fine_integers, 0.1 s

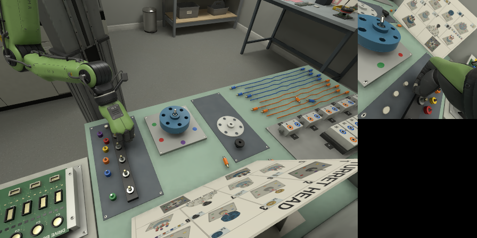R 397 -283 876, -4 -2 -100, 93 -38 -3, 1, tips 14 34 124, 16 57 125, 6 44 68, -10 41 60. Base. Camera 701 -514 1365, -30 60 -74, 87 49 5
39678,-28293,87591,-25974,-17505,710,116,1446,3444,12426,1592,5710,12528,628,4408,6833,-998,4071,6006,0,0,0

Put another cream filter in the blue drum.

40133,-28109,88880,-26008,-17426,732,1,1502,4191,12239,1687,5061,12348,628,4408,6533,-998,4171,5806,0,-1,1
